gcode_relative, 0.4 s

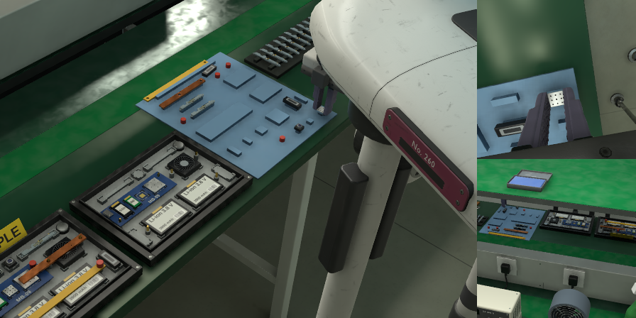R 650 -162 22, 1 0 -100, -91 -42 -1, 17. Base. Camera -419 656 1040, 64 -38 -67, -44 -89 7

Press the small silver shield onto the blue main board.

G91 G1 X-0.5 Y3.8 Z17.3 A0.0 B0.0 C0.0 S0.0
